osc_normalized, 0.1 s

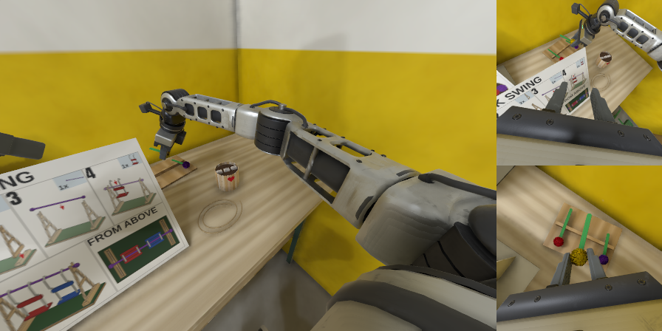R 685 -71 912, 40 31 -86, 80 -57 17, 29. L 409 99 1119, 54 -46 -71, -65 -76 0, 44. Base. Camera 113 -47 1217, 68 -44 -59, -54 -84 0

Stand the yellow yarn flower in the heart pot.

[-0.056, -0.044, 0.118, -0.141, -0.006, 0.131, 0.99, 0.000, 0.000, 0.000, 0.000, 0.000, 0.000, 0.20, 0.000, 0.000, 0.000]
